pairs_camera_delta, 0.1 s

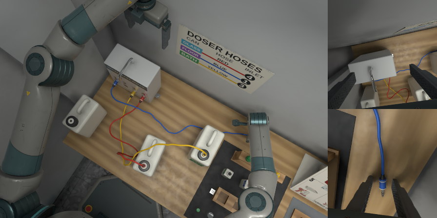R 438 134 1187, 27 33 91, 36 -91 22, 44. L -53 -254 821, 0 24 97, 82 56 -13, 128. Camera 2000, 0 -24 -97

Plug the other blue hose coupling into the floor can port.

R: position x=+0 y=+0 z=+0 grip=-40 | L: position x=+0 y=+0 z=+0 rotation rx=+0.0 ry=+0.1 rz=+0.0
